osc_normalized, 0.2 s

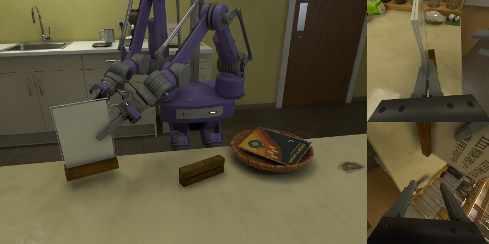R 354 -485 172, 64 -59 -50, 64 5 77, 60. L 472 -411 155, 19 -79 -58, -96 -28 6, 3. Camera 1284 -275 535, -91 14 -40, 16 99 -1

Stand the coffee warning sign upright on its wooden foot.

[0.000, 0.000, 0.000, 0.000, 0.000, 0.000, -0.51, 0.004, 0.009, -0.083, 0.007, -0.076, 0.003, 0.99]
